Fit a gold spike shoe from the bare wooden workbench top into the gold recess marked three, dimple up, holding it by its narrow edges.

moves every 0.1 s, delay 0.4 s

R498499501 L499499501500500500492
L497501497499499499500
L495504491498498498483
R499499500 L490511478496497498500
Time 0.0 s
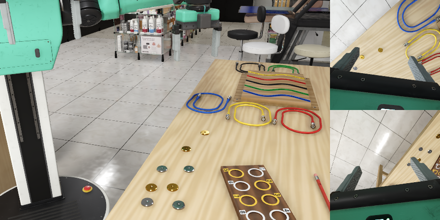C524 R442536407500600501592500540110e349495402 L522562471500600501592500539110e528520563

L486519466494496497485
L484525459494495496500
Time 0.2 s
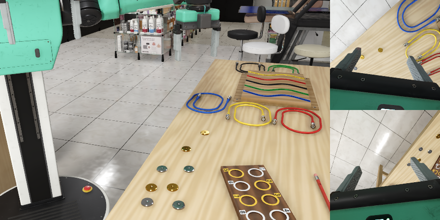C524 R442536408500600501592500540110e349495402 L522562471500600501592500540102e527520563

L484528457493495496484
L486531458492495496500e502489463
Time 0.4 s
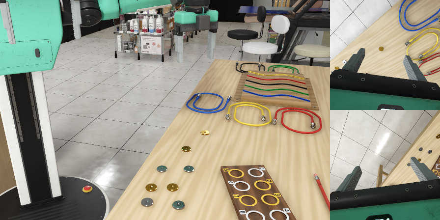C524 R442536408500600501592500540110e349495402 L521564468501600499591499541087e528519562

L488533460492495496488
L491535463493495496500
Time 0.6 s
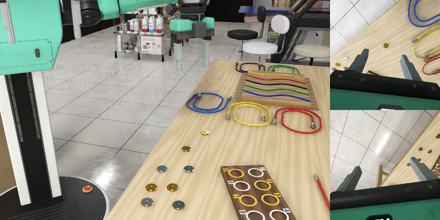C524 R442536407500600501592500540110e349495402 L518568460504600495590499544072e528517558

L494539465493495496500e502510464
L498540470492495495500e502516470
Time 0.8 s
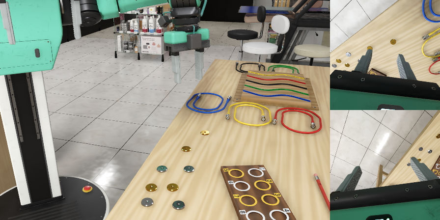C524 R442536407500600501592500540110e349495402 L514575451506599490588499547056e529514550

L501538477492494496500e501516476
L503528485493495496500e500509484
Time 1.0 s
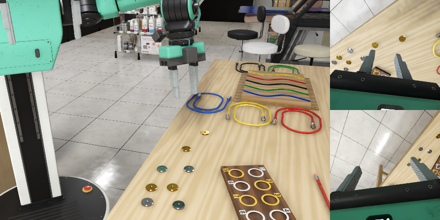C524 R442536407500600501592500540110e349495402 L512582443510599486586499551044e529512543

L502518491494497497500
L501509496496498498500
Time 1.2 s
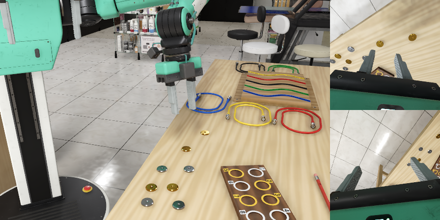C524 R442536407500600501592500540110e349495402 L511591436513597482584499554044e529514535

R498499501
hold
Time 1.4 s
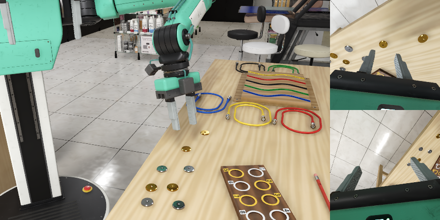C524 R442536407500600501592500540110e349495402 L512599432516596478582499557044e530517530

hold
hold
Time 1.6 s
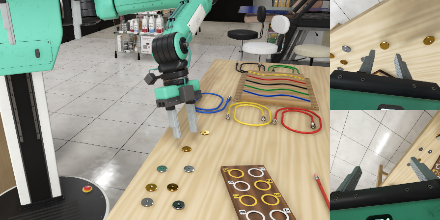C524 R442536407500600501592500540110e349495402 L512602430519595474581500559044e530518528

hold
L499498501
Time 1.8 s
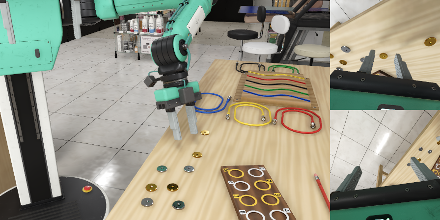C524 R442536408500600501592500540110e349495402 L512603430519595474581500559044e530519528

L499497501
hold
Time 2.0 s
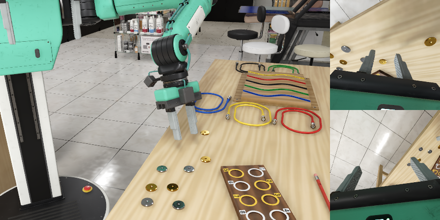C524 R442536407500600501592500540110e349495402 L512603430519595474581500559044e530519528

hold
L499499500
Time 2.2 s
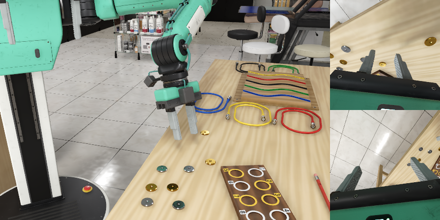C524 R442536407500600501592500540110e349495402 L512603430519595474581500559044e530519528

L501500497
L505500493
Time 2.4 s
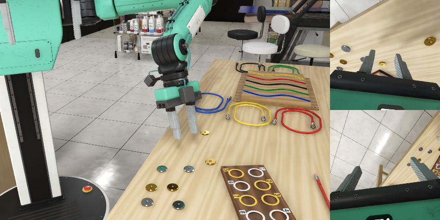C524 R442536407500600501592500540110e349495402 L513602430519595474581500559044e530519528

L512502485
L517503478
L520505475
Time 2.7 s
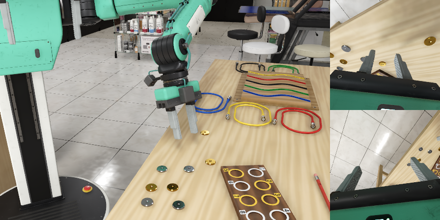C524 R442536407500600501592500540110e349495402 L513602430519595474581500559044e530518528

L519505476e496501476
L517506479
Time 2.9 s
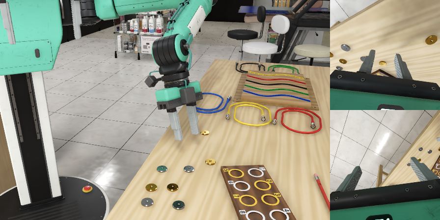C524 R442536408500600501592500540110e349495402 L514603429519595474580500559044e530519527

L514506482
L510506488
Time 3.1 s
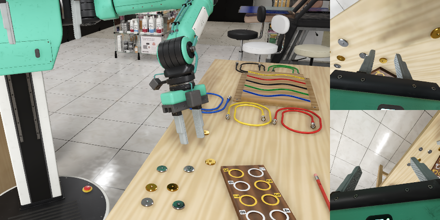C524 R442536408500600501592500540110e349495402 L517604424519595474581500559044e529519524

L505504494
L501501498
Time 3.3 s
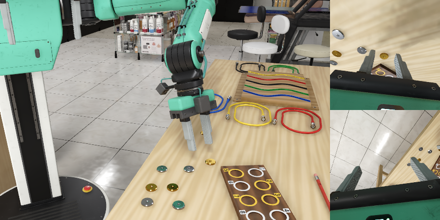C524 R442536407500600501592500540110e349495402 L522605419519595474581500559044e528519519

hold
hold
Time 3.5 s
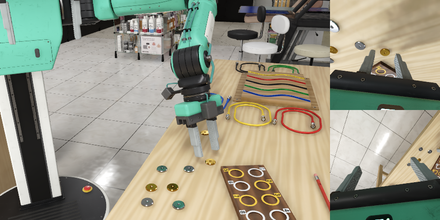C524 R442536407500600501592500540110e349495402 L525607415519595474581500559044e528520516

hold
L499500500
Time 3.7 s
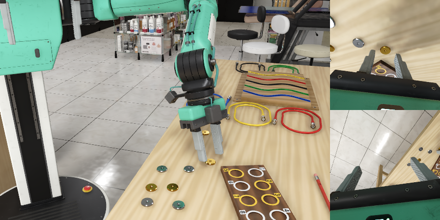C524 R442536407500600501592500540110e349495402 L526608413519595474581500559044e527521514

L500502500
L500503499
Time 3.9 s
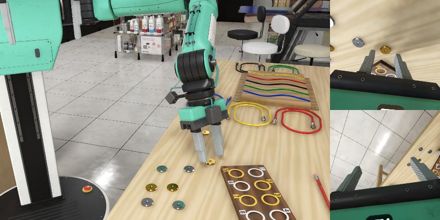C524 R442536408500600501592500540110e349495402 L526608413519595474581500559044e527521514

L500503499
L499503499
L499503500
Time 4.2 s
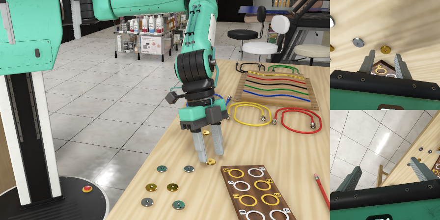C524 R442536407500600501592500540110e349495402 L526608413519595474581500559044e527521514

L500502500
L500502500
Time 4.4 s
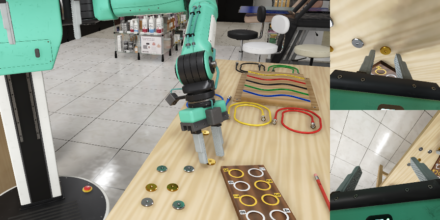C524 R442536407500600501592500540110e349495402 L527609413519595474581500559044e527521513

L499502500
L499499501
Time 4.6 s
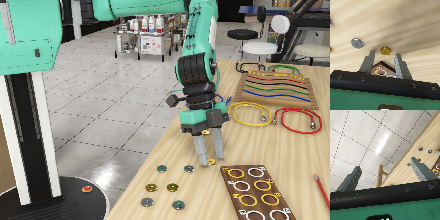C524 R442536407500600501592500540110e349495402 L527610412519595474581500559044e527522513

hold
hold
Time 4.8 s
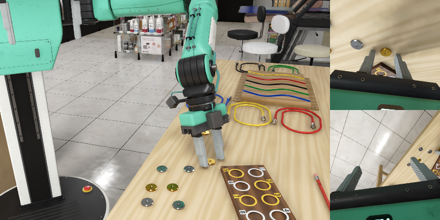C524 R442536407500600501592500540110e349495402 L527611412519595474581500559044e527522513

hold
hold
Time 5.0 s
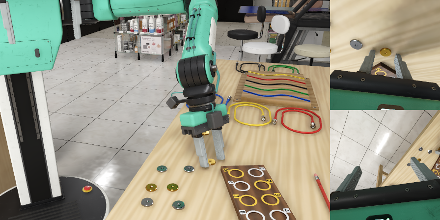C524 R442536408500600501592500540110e349495402 L527611412519595474581500559044e527522512

hold
L499498500
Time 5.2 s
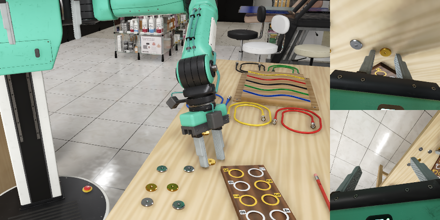C524 R442536407500600501592500540110e349495402 L527611412519595474581500559044e527522513

L498497500500500500460
L498497500500500500460
L499498501500500500467
L499498501
hold
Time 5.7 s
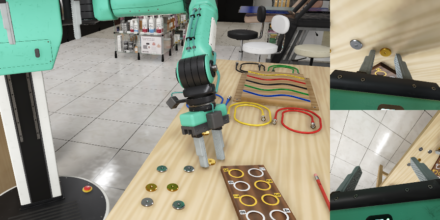C524 R442536407500600501592500540110e349495402 L527611412519595474581500559044e527522513

hold
hold
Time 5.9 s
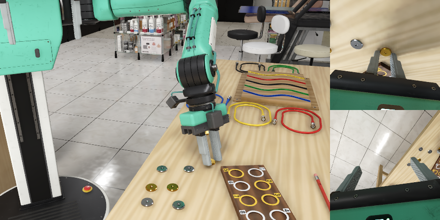C524 R442536407500600501592500540110e349495402 L527611412519595474581500559024e527522513

hold
L500493499
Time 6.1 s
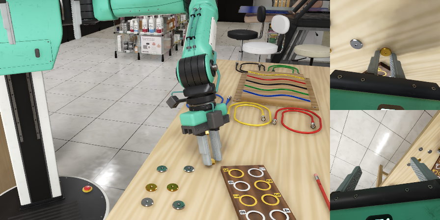C524 R442536407500600501592500540110e349495402 L527611412519595474581500559024e527522513

L501486496
L508479487
L515476477
L519480469
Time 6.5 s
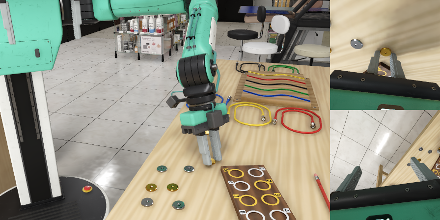C524 R442536407500600501592500540110e349495402 L527611412519595474581500559024e527522513

L521486465e488500465
L522492463
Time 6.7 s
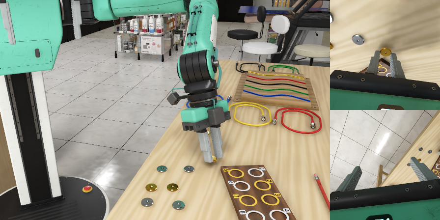C524 R442536408500600501592500540110e349495402 L528607411519595474581500559024e527521513

L523494463
L524498464
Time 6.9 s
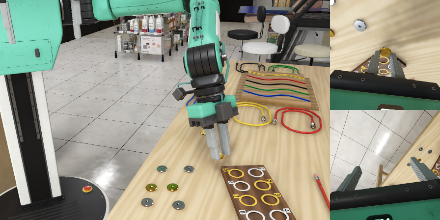C524 R442536408500600501592500540110e349495402 L532602405519595474581500559024e526521510

L523502464
L520507468
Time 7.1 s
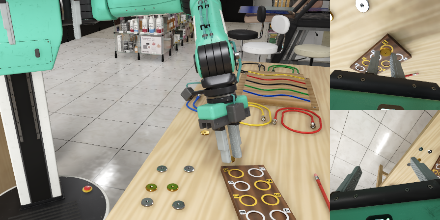C524 R442536407500600501592500540110e349495402 L536601397519595474581500559024e524521503

L516510474
L510510484
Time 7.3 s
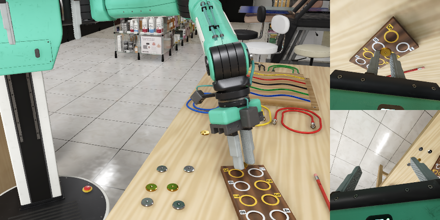C524 R442536407500600501592500540110e349495402 L541600389518595475581500559024e521522496

L504508493
L501504499
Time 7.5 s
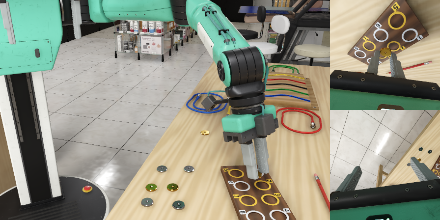C524 R442536407500600501592500540110e349495402 L546601382518595474581500559024e516526487

hold
hold
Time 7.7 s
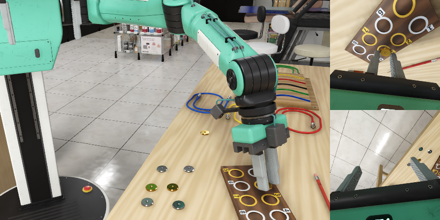C524 R442536407500600501592500540110e349495402 L550604376518595474581500559024e511530480

hold
hold
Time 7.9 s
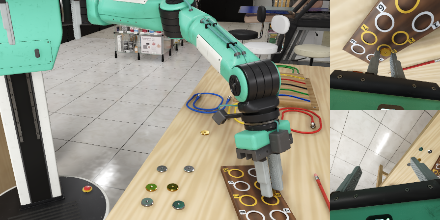C524 R442536407500600501592500540110e349494402 L550606375519595474581500559024e509533477

hold
L497498502
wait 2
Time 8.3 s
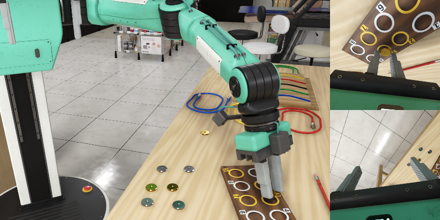C524 R442536407500600501592500540110e349494402 L550606375519595474581500559024e509533476

hold
L499498500
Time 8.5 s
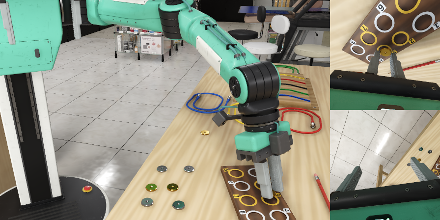C524 R442536407500600501592500540110e349495402 L550606375519595474581500559024e509533476

L499499499
L499501498
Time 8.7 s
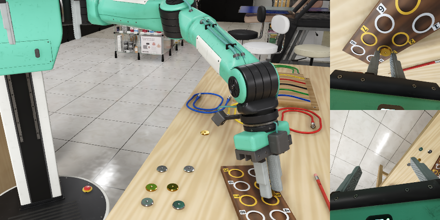C524 R442536407500600501592500540110e349495402 L550606376519595474581500559024e509533477

L499501498
L499501499
L499501500
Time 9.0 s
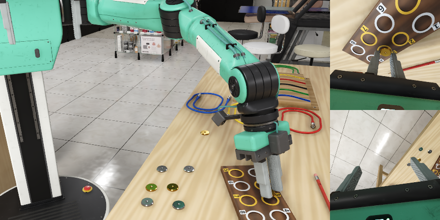C524 R442536407500600501592500540110e349495402 L550606375519595474581500559024e509533476

L499502500
L499501500
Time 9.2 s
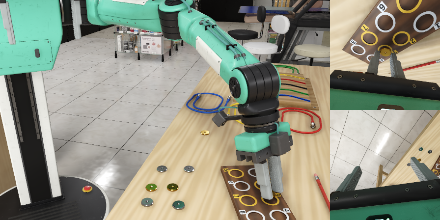C524 R442536407500600501592500540110e349495402 L550606375519595474581500559024e508534475

L499501500
L499501501
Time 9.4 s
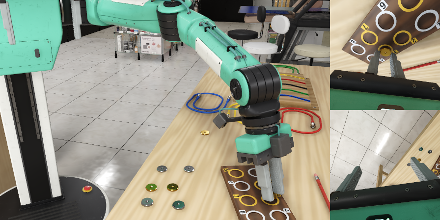C524 R442536407500600501592500540110e349495402 L551607374519595474581500559024e507534475

hold
L499500501
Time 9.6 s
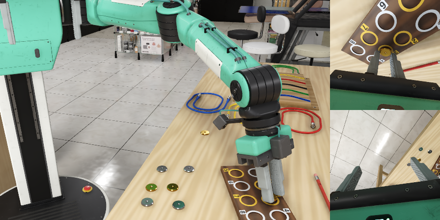C524 R442536408500600501592500540110e349495402 L551607374519595474580500559024e507535474

L499501501
L498502501
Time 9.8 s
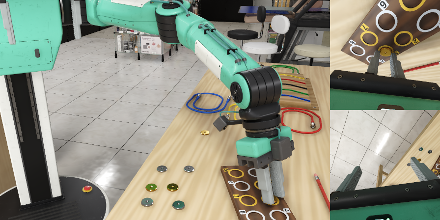C524 R442536407500600501592500540110e349494402 L551608374519595474581500559024e506536473

L498503501
L499499501
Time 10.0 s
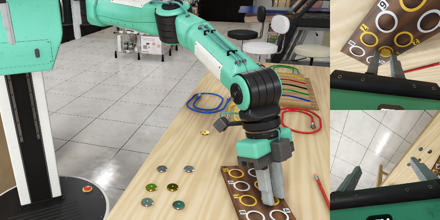C524 R442536407500600501592500540110e349494402 L551608374519595474581500559024e506536473

L498499501
hold
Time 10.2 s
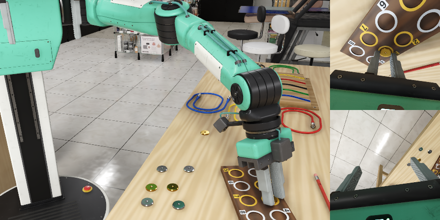C524 R442536408500600501592500540110e349494402 L551609374519595474580500559024e506536473

hold
hold
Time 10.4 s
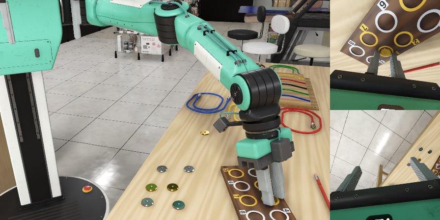C524 R442536408500600501592500540110e349495402 L551609374519595474581500559024e506536473

hold
L498499501500500500518
